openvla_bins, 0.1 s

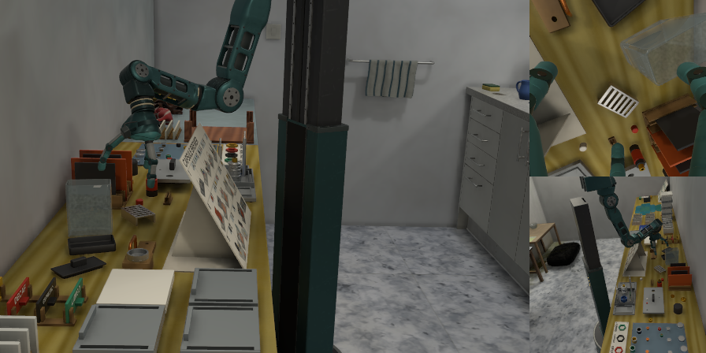R -338 -16 1677, -25 93 29, -67 -38 64, 143, tips 0 -80 153, 69 40 153, -69 40 153. Base. Camera 620, 3 -96 -27

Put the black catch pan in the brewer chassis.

121 128 111 124 140 123 246 128 129 128 128 128 128 128 128 128 128 128 128
